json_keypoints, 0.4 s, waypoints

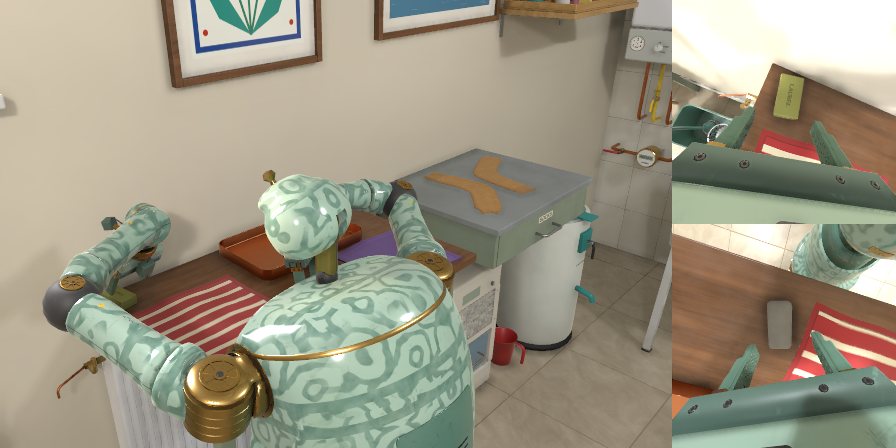R 397 -170 79, -12 -6 -99, -51 86 0, 74. L 703 121 81, 54 10 -84, 19 -98 1, 78. Base. Camera -530 599 789, 67 -61 -42, -68 -73 -2
{"right": {"points": [410.6, -162.0, 197.6, 420.6, -210.3, 78.6, 372.9, -129.2, 78.8]}, "left": {"points": [638.8, 109.1, 182.0, 712.6, 73.1, 81.7, 693.7, 169.3, 81.2]}, "base": [0.0, 0.0, 0.000]}

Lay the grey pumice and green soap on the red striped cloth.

{"right": {"points": [410.1, -177.3, 192.3, 407.8, -228.0, 73.9, 379.4, -138.4, 73.4]}, "left": {"points": [651.6, 101.1, 177.2, 728.7, 65.4, 79.3, 709.9, 161.6, 78.5]}}
